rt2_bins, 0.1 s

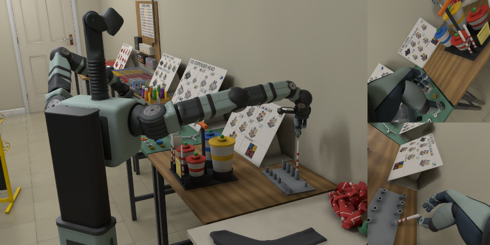R 545 -615 220, 0 0 -100, 99 16 0, 20, tips 13 23 104, 20 56 105, 6 56 105, -8 34 55. L 534 140 228, 2 1 -100, -64 77 -1, 54, tips 13 -6 104, 18 -72 106, 3 -73 105, -10 -73 102. Base. Camera -1095 -905 813, 85 42 -31, 43 -90 -5

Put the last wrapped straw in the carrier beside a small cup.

0 128 128 128 128 128 128 190 128 128 128 128 128 128 128 128 128 128 128 128 128 128 128 128 128 128 84 128 128 128 128 128 128 128 128 128 128 128 128 128 128 128
